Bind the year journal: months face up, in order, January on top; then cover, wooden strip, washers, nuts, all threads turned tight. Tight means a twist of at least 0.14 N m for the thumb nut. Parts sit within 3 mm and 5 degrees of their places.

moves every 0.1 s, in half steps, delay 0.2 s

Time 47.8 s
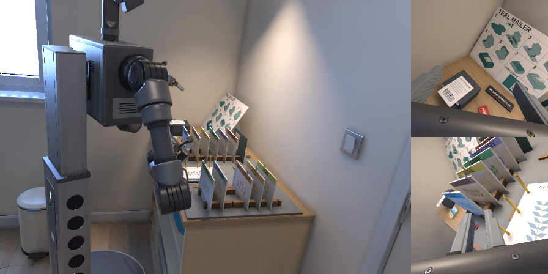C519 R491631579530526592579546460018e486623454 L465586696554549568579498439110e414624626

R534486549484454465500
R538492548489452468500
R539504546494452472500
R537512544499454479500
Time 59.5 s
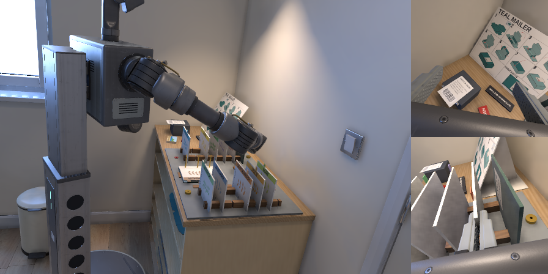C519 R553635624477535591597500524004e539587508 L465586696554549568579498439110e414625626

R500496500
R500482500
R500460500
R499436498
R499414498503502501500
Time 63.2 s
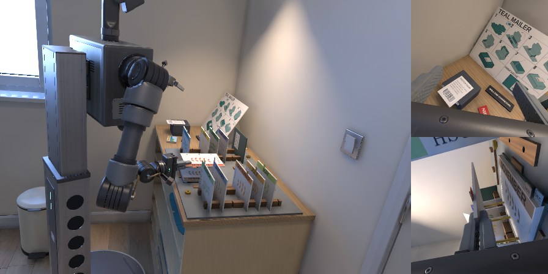C519 R497643560583500556500600500004e441630460 L465586696554549568579498439110e414625626

R500522500486500496500
R500520500486500496500
R499520503486500496500
R499520503486500496500
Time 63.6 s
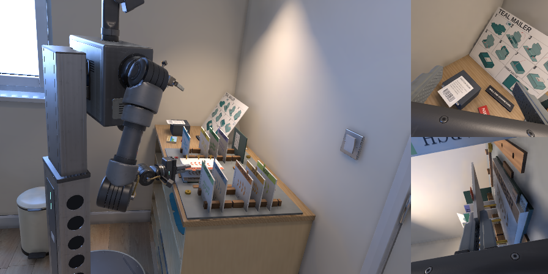C519 R497648560583503556502600492004e441630461 L465586696554549568579498439110e414625626

hold
R500504500
R500500500500500500500
hold
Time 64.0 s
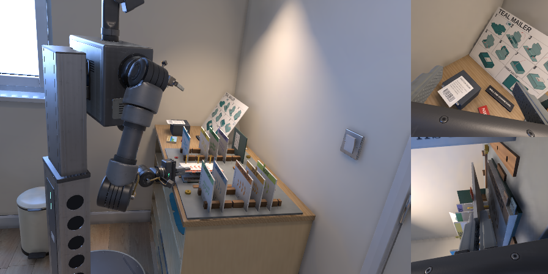C519 R497651560583505556504599484004e441630462 L465586696554549568579498439110e414625626

R500498500500500500514
hold
hold
hold
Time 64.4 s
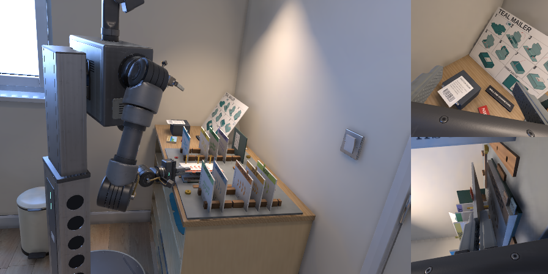C519 R497651560583506556504599484004e441630462 L465586696554549568579498439110e414625626

R499502498498500501500
R494510496493500509500
R487518492489500517500
R473512482492500513500
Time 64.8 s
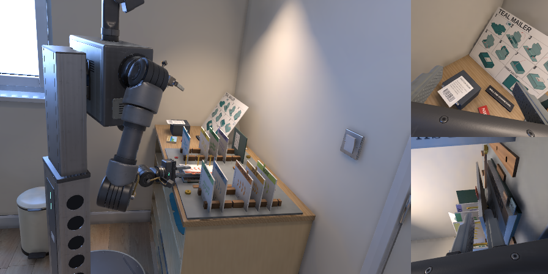C519 R497651560583507556503598483018e441630462 L465586696554549568579498439110e414625626

R459502474
R453492470
R457484468499498498500
R472470461496488489500
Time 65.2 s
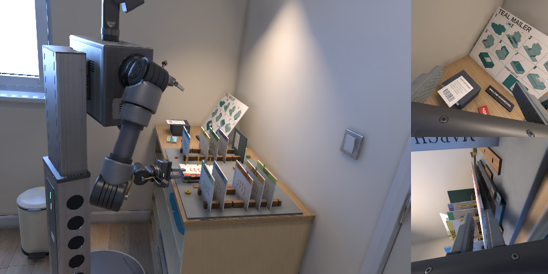C519 R490653556582516555495597478018e437628458 L465586696554549568579498439110e414625626

R490456453493476479500
R505442443489466470500e594450395
R518432436487460464500e626430388
R529426432486456460500
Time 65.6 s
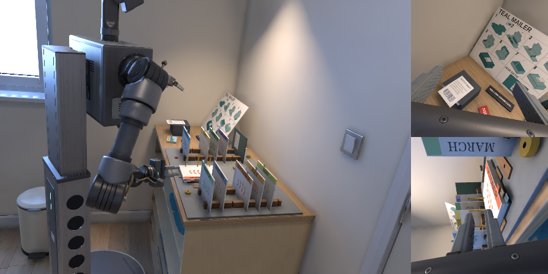C519 R485645546576511564508596474018e439622446 L464586696554549568579498439110e414625626

R541424428485454458500
R553424426485452458500
R561430426485454458500
R572438428487454458500
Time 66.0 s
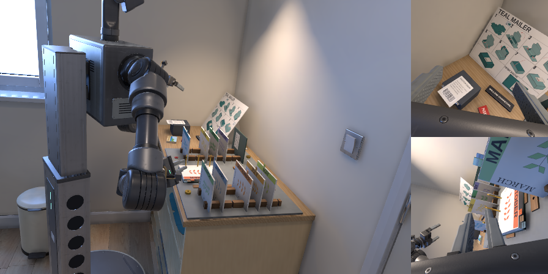C519 R492630531552500585544586473018e469602423 L465586696554549568579498439110e414624626

R582446431487454458500
R591462438487454458500
R599478444487454458500
R609498449487454456500
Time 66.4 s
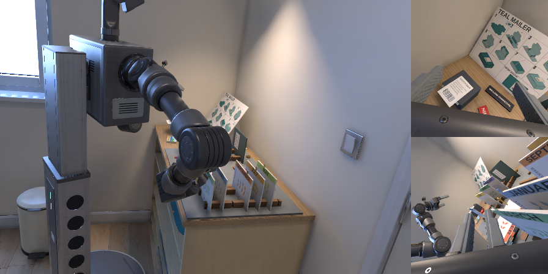C519 R508617516519498598575565486018e503566417 L465586695554549568579498439110e414624626

R611518454487458456500
R613532460484462455500
R611542465482466454500
R600544471482478455500
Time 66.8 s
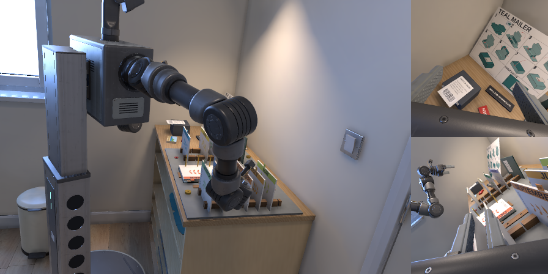C519 R531618505486508599592537510018e516550423 L465586696554549568579498439110e414624626

R590542479484488459500
R572540494481492464500
R553538511484494472500
R523532534488498483500
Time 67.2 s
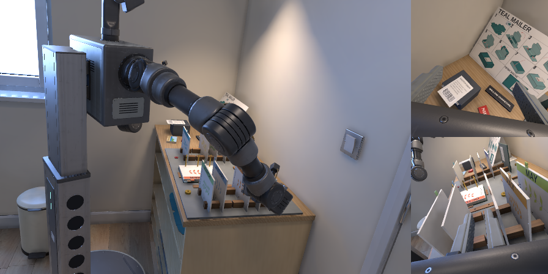C519 R552627500476526594597508522018e517556424 L465586696554549568579498439110e414624626

R497526552494500494500
R486520550
R487514536
R494508519
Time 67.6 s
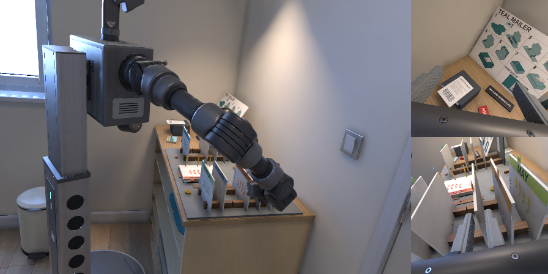C519 R556633508478534591597500524018e519562428 L465586696554549568579498439110e414624626

hold
hold
hold
R500500500500500500482
hold
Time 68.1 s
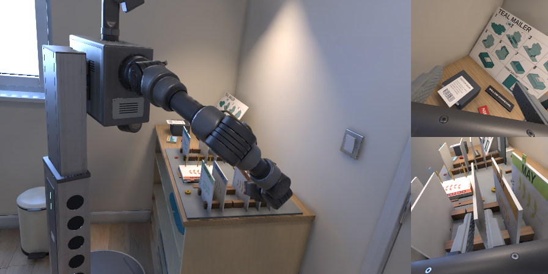C519 R555635512478534591597500524018e519564429 L465586696554549568579498439110e414624626

hold
hold
hold
hold
R498488501
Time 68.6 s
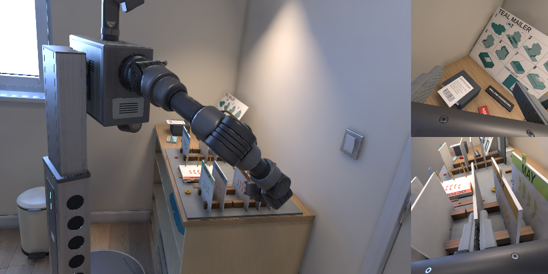C519 R555635512478534591597500524004e519564429 L465586696554549568579498439110e414624626

R498470501
R500446500
R500424500
R494412506506502506500
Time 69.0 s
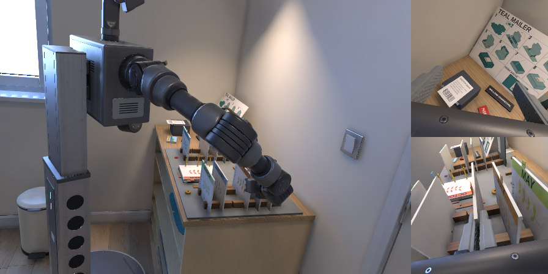C519 R555631512478535591597500524004e519562428 L465586696554549568579498439110e414624626

R483410523518508515500
R471416538526514525500
R459422546533520533500
R450430551537526540500
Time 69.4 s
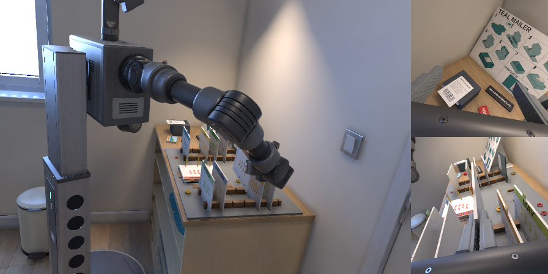C519 R552613515480526594598505520004e519548425 L465586696554549568579498439110e414624626

R441440557539528544500
R435452557537530544500
R429466557535532545500
R424484554531532546500
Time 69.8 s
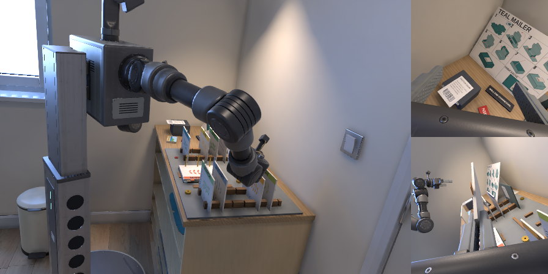C519 R541598526495497600595531506004e518547425 L465586696554549568579498439110e414624626

R419502554527530548500
R419520552527530548500
R420534549525532546500e415674524
R424550548523532547500e392678542
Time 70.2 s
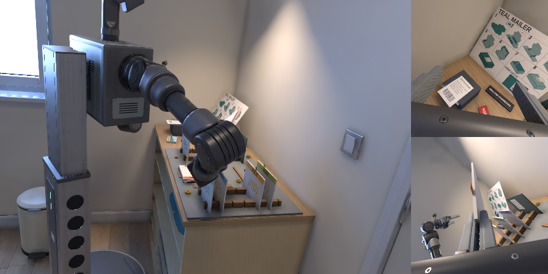C519 R525596538524479595578562494004e512566424 L465586696554549568579498439110e414624626

R430566548522532550500e369670561
R438580547522532550500
R446590545519532548500
R453592542518532546500
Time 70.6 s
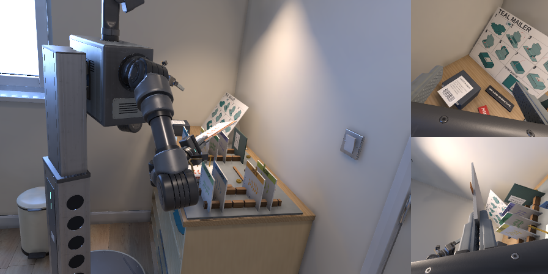C519 R509609548555478581548587491004e489604432 L465586696554549568579498439110e414624626

R460594537517530547500
R471586531515526542500
R477576525512522534500
R486560515508514523500
